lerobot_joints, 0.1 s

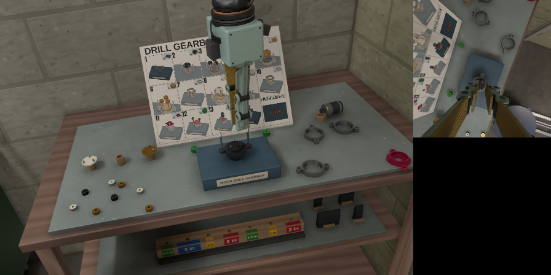R joints 43 41 108 0 30 36, 578 -505 171, 1 0 -100, -98 -20 -1, 19. Torso joints 164. Camera -162 -364 637, 82 -6 -56, -15 -98 -11
{"j1.pos": 42.7, "j2.pos": 41.4, "j3.pos": 107.7, "j4.pos": 0.3, "j5.pos": 30.4, "j6.pos": 35.6, "grip.pos": 11, "t1.pos": 164.4}

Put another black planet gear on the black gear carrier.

{"j1.pos": 40.1, "j2.pos": 39.4, "j3.pos": 111.7, "j4.pos": -0.4, "j5.pos": 28.9, "j6.pos": 32.0, "grip.pos": 16, "t1.pos": 164.2}
